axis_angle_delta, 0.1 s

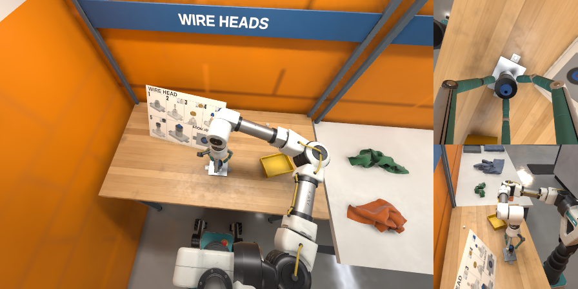R 451 23 79, 0 0 -100, 100 -9 0, 52, tips 0 -32 199, 28 16 200, -28 16 199. Base. Head 5 62. Camera 127 0 904, 46 4 -89, 9 -100 0

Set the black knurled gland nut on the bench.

rotation: 0.00 0.00 -1.00 36.0; gripper: 5.2; thumb: 0.0 0.0 0.0; index: 0.0 0.0 0.0; middle: 0.0 0.1 0.0
base: 0.0 0.0 0.0
